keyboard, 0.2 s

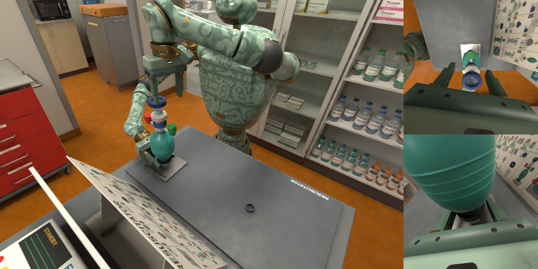R -137 575 584, 73 31 -61, -65 0 -76, 68. L -97 279 556, -1 100 -1, -80 -1 -60, 69. Base. Camera 625, 1 61 79, 100 -2 0

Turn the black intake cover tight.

R> a19 r1 w13 L> d36 f2 s26 q3
